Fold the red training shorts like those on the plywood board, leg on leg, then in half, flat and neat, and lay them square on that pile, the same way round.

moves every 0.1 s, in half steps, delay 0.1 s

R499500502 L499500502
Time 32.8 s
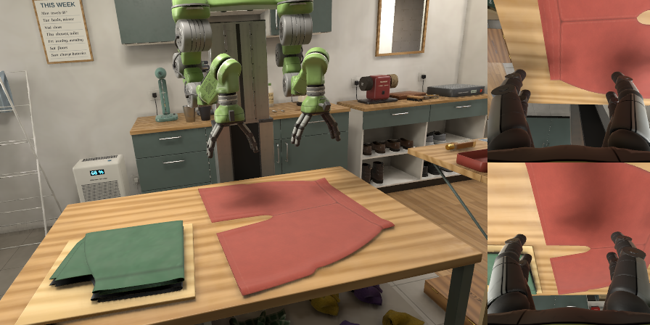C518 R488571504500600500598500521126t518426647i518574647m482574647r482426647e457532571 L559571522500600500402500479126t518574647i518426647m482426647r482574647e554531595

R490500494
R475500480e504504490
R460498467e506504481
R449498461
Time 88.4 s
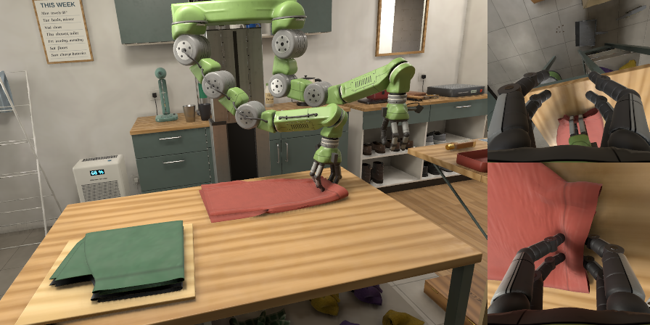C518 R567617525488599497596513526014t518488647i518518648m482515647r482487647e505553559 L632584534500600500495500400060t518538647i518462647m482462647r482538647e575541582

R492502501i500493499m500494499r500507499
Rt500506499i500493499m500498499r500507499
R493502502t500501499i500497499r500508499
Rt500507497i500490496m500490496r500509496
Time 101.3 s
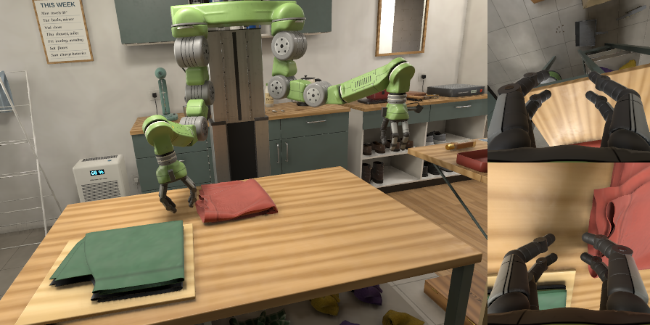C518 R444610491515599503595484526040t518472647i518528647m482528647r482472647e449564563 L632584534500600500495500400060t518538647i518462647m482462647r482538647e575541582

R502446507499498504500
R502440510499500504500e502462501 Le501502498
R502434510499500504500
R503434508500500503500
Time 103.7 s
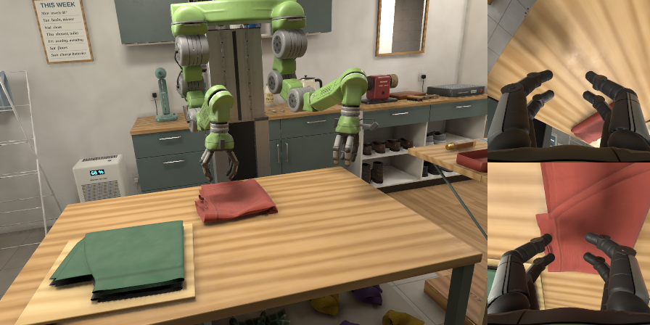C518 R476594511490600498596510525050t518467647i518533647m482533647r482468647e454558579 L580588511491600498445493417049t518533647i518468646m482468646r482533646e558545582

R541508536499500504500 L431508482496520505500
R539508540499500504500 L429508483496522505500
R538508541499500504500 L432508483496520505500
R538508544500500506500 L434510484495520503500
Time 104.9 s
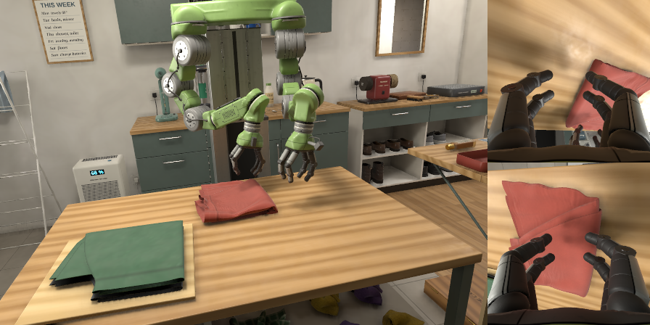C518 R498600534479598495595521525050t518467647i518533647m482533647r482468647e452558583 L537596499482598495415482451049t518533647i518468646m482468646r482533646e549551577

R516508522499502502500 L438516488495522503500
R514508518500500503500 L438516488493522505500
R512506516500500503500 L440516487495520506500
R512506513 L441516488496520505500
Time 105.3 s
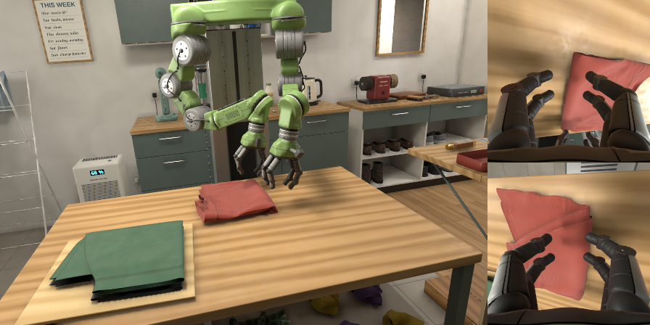C518 R501602538477597495594523524050t518467647i518533647m482533647r482468647e452558583 L523600496479598495409478466049t518533647i518468646m482468646r482533646e546553575

R509506511 L444516491495518503500
R505502507500500500500 L464510495496512502500
hold
L499496502499500502500
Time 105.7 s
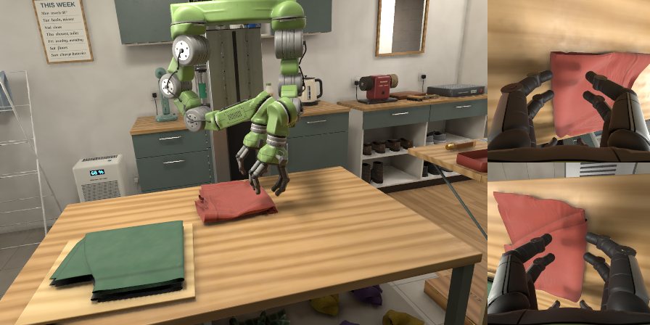C518 R502603540477597495594524524050t518467647i518533647m482533647r482468647e453558582 L513603494477597495406476477049t518533647i518468646m482468646r482533646e543553572

hold
R500502500 L502500501
R501514496 L503514500
R505526491501498498500e504510498 L503528500500500497500
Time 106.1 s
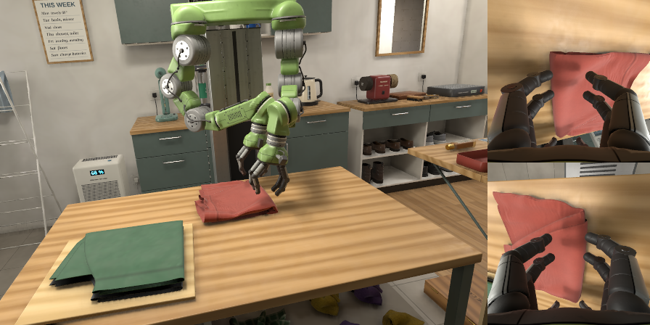C518 R502604540477597495594524524050t518467647i518533647m482533647r482468647e453558582 L514603494476597495406476477049t518533647i518468646m482468646r482533646e543554572

R505532491e503506497 L504532501
R504530493500500497500e501510498 L502528501500502497500e502506501
R502526494501500496500e500514500 L500524503500502497500e500500500
R503522497501498496500 L500522503
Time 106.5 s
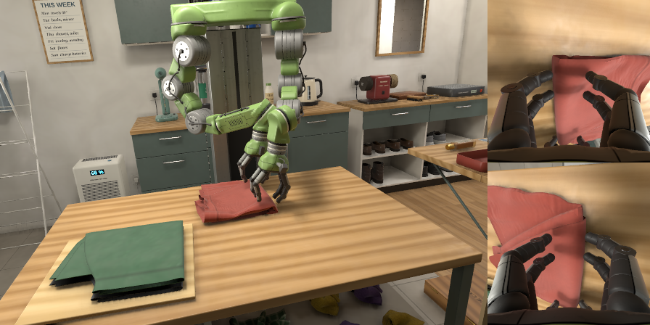C518 R503610537478597496594522525050t518467647i518533647m482533647r482468647e453560582 L514610493478597495405478477049t518533647i518468646m482468646r482533646e543555572

R501518498 L502518501498500499500
R500516500 L502516501
R500514500 L500514503
R500512500 L500512503
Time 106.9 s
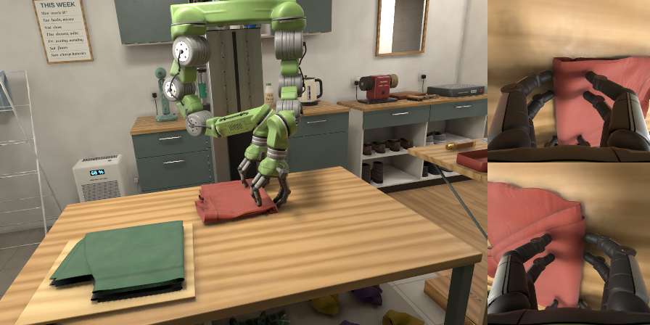C518 R504615537479598496594521526050t518467647i518533647m482533647r482468647e453563582 L514615493479598495405478477049t518533647i518468646m482468646r482533646e543556572

R500510503 L500508500
R500506503 L500506500
L500504503
R499502502 Le500516497
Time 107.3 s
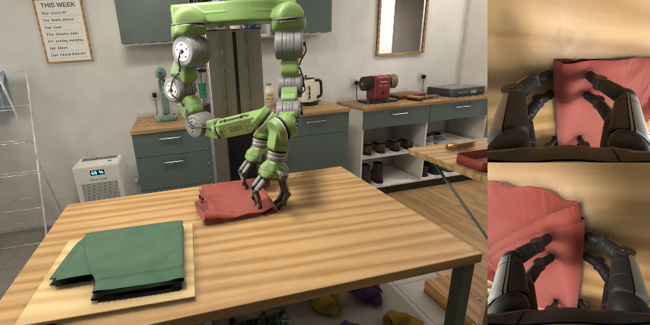C518 R504616537480598496594521526050t518467647i518533647m482532647r482467647e453564582 L514616493479598495405478478049t518533647i518468646m482468646r482533646e543556572

Li500499500m500499500
Ri500501500
Rm500502500
Li500498501m500498501
Le498530496
Ri500501500 Le498532496
Le498534496
Le498536496
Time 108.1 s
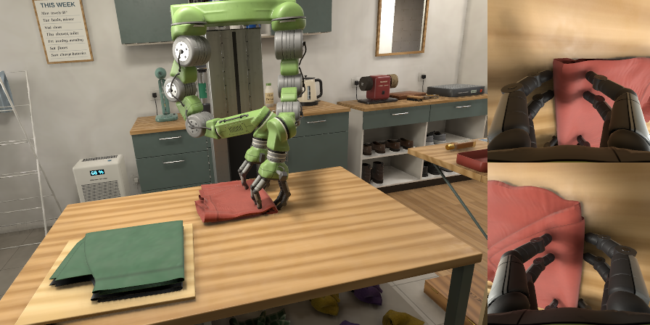C518 R504616537480598496594521526050t518467647i518533647m482532646r482467647e453564582 L514616493479598495405478478050t518533647i518467646m482468646r482533646e543557572

Rm500502501 Le498538496
Li500498500m500498500e498538496
Rm500503501 Le498540496
Li500497500m500497500e498540496
Rt500502500i500499500m500501501r500501500 Lt500499500i500499500m500499500r500499500e498540496
R499502502500500503500t500505500i500495500m500496500r500505500 L499502502t500495500i500504500m500504500r500496500
R497502500499500504500t500505500m500495500 L497502503499500504500
R494504500499500507500t500506500i500495500r500505500 L496502502499500507500t500495500r500496500
R494502500499500507500t500506500i500495500m500495500r500506500 L496502502499500507500t500495500i500504500m500504500r500496500
R493502502499500507500t500506500i500495500m500496500 L493502502499500507500t500495500i500504500m500504500r500496500
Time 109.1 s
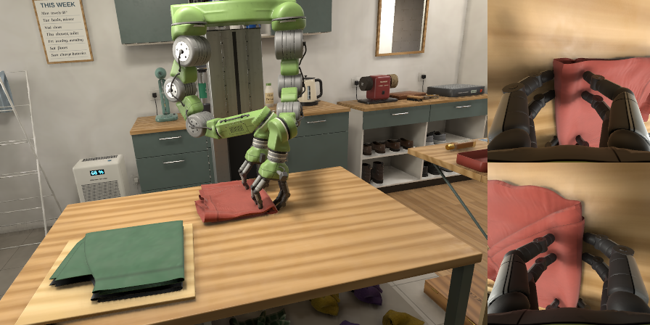C518 R504616537478597495594523526041t518472647i518529647m482529646r482471647e454564582 L514616493477597494406476478042t518528647i518470646m482470646r482530646e543558572

R493502502499500507500t500506500i500495500m500496500r500506500 L493502502499500507500t500495500i500504500m500504500r500496500
R492502501499500507500t500506500i500495500m500496501r500506500 L493502502499500507500t500495500i500504500m500504500r500496500
R493502499499500507500t500506500i500495500m500496501r500506500 L494502500498500506500t500495500i500504500m500504500r500496500
R494502500499500507500t500506500i500495500m500496501r500506500 L494502500499500507500t500495500i500504501m500504501r500496501
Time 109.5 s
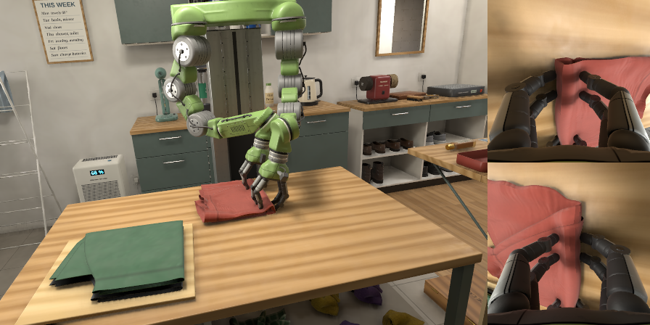C518 R502616536473596494593527526029t518479647i518524647m482525646r482477647e455563581 L513616493472596494407472478032t518523647i518474646m482474646r482525646e544558573

R493504502499500507500t500506500i500494500m500495500r500506500 L494502500499500507500t500495500i500504501m500504501r500496501
R492504501498500509500t500507500i500494500m500494500r500507500 L493502499499500507500t500494500i500504501m500504501r500495500
R490506502498500509500t500507499i500494499m500494499r500507499 L492504501499500507500t500494499i500504500m500505500r500494499
R489508504501500508500t500507499i500493499m500494499r500507499 L490504499498500506500t500493499i500505500m500505500r500494499
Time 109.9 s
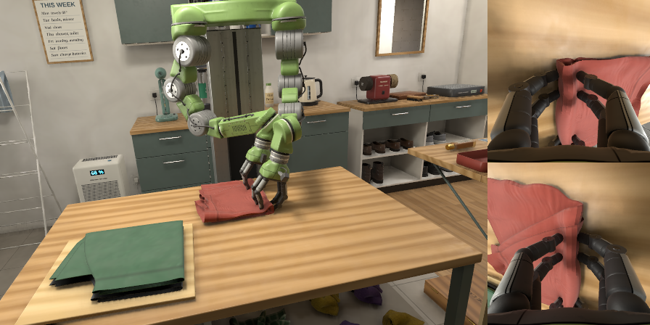C518 R502616536469595493592532525019t518485648i518520647m482521647r482482648e456562580 L512616493468595493408468478024t518518647i518478646m482478647r482522647e544559573

R488508505501500508500t500507499i500493499m500494499r500507499 L486502498496502507500t500493499m500505500r500494499
R499500502500500500500t500507499r500507499 L499500502500500500500t500499500r500494500
Rt500504499i500493499m500494499r500507499 Li500504501m500505500
R500500500500500500500t500501499i500497499m500494500r500507499 L499498502500500500500m500505500r500494500
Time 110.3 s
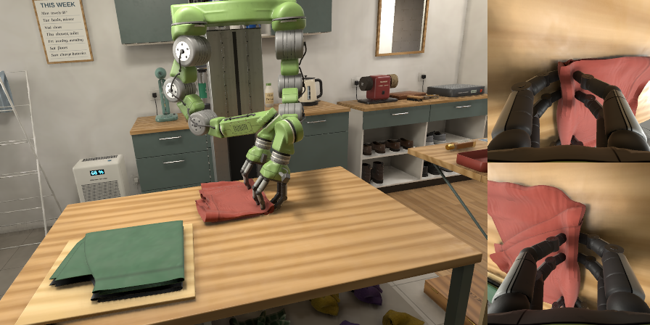C518 R501616535467594492591534525011t518490648i518518648m482518647r482487647e456562580 L512616493466594492409466477016t518514647i518482646m482482646r482517647e545559574

Rr500507499 Li500504500m500505500r500493499
Rm500493499r500503499 Lt500499499i500506499m500506499r500492499
Rt500502499i500496498m500495498r500505498 Li500507499m500506499r500492499
Rt500511495i500482493m500482493r500518492 Lm500506500r500497499
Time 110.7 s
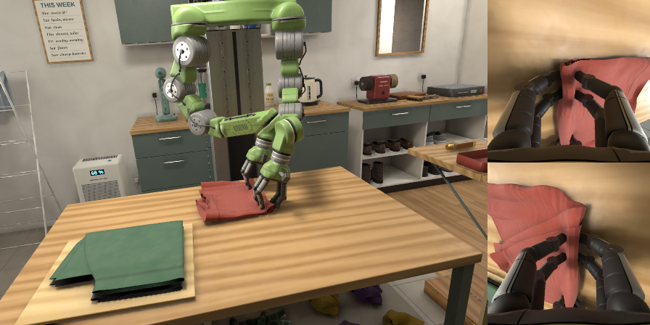C518 R502615535467594492591534525011t518490647i518518648m482516648r482489648e457562580 L512616493466594492409466477015t518516647i518485647m482485647r482515648e545559574

Rt500520490i500471486m500471485r500530483 L499502502i500506500m500506500
Rt500524486i500466481m500466480r500536477 Li500506499m500507499
Li500507500m500508499
Li500507499m500508499
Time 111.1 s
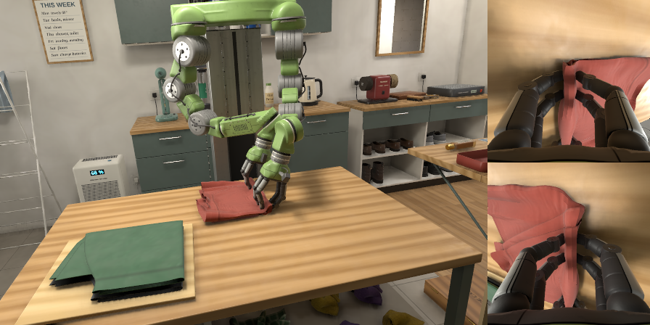C518 R502615535467594492591534525005t518492646i518513646m482512646r482491647e457561580 L512616493466594492409466477012t518516647i518488647m482488648r482516648e545559574

Rr500534478 Li500507499m500507499
Lt500499500i500508499m500508499
Li500503498m500503498
Lt500488495i500516492m500516492r500481492
Lt500479491i500527484m500527484r500469485
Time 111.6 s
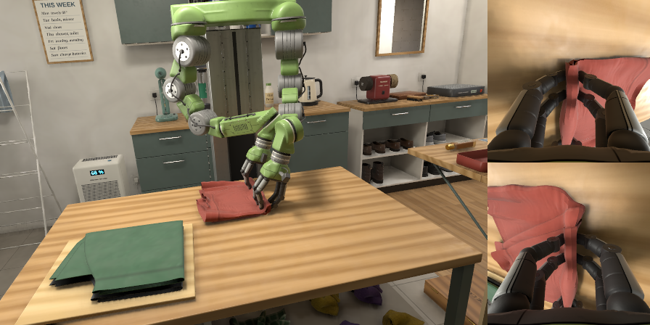C518 R502615535467594492591534525005t518492646i518513646m482512646r482491647e457561580 L512616493466594492409465477010t518518648i518492648m482493647r482517648e545559574

Rm500468482 Lt500474487i500534478m500535478r500461478
Lr500463479
Lm500533478
hold
R499502504500500497500
R497500503502500491500 L500498503
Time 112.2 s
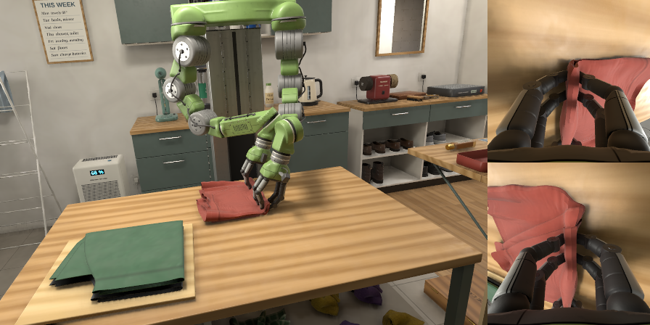C518 R502615535467594492591534525005t518492646i518513646m482512646r482491647e457561580 L512616493466594492409465477004t518515646i518495646m482495646r482515647e545559574

R495498503505500486500 L500494503
R493494505506500481500 L497490503500500500500
R493490505504500480500 L496488502
R495486503504500480500r500534479 L496484502502500501500
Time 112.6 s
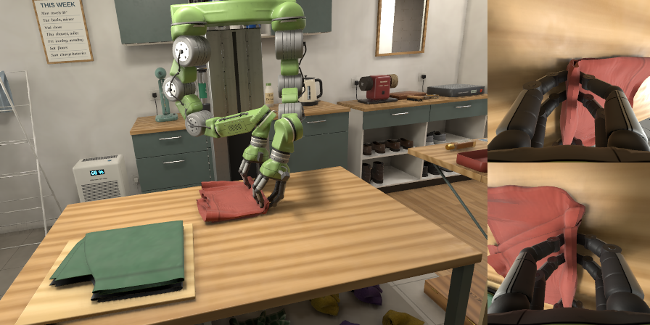C518 R501614535479598495594521526004t518492646i518513646m482512646r482491647e452563583 L512614493466594492409465477004t518515646i518495646m482495646r482515647e545559574

R493484502506500481500 L496482502
R492480501505500486500 L496478499
R492476501501502490500 L493474499501502496500
R492470501501500493500 L490468499501502493500
